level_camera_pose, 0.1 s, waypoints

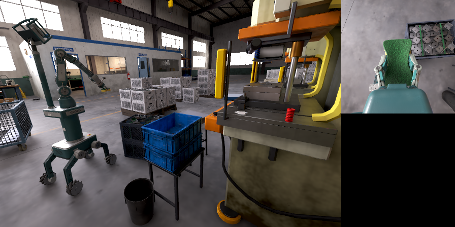R -824 194 1809, 26 72 65, 93 -1 -36, 43. Base. Camera 1174, -1 29 96, 100 4 0
R294548702526572565593499464043 B500500500

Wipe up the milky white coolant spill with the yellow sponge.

R294548702526572564593500463041 B410411503
